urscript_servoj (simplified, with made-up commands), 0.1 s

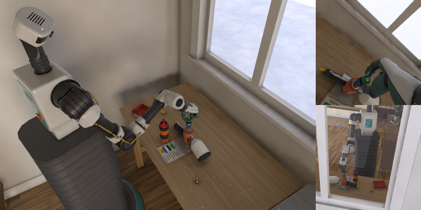R joints 21 6 91 -3 -76 14, 551 -291 227, 0 0 -100, 97 -24 0, 30, tips 15 25 124, 24 70 125, 6 70 125, -10 40 66, -21 40 59. Torso joints 454. Base. Camera -225 -914 1213, 49 56 -66, 72 -69 -5
servoj([0.3653, 0.0983, 1.5863, -0.0576, -1.3198, 0.2371])
rq_move(175)
set_thumb([0.015, 0.025, 0.124])
set_index([0.024, 0.070, 0.125])
set_middle([0.006, 0.070, 0.125])
set_ring([-0.010, 0.040, 0.066])
set_little([-0.021, 0.040, 0.059])
set_torso([0.454])
set_base([0.000, 0.000, 0.0000])

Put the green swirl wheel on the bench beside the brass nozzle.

rq_move(200)
set_thumb([0.015, 0.029, 0.124])
set_index([0.024, 0.065, 0.125])
set_middle([0.006, 0.065, 0.125])
set_base([0.000, 0.000, 0.0004])
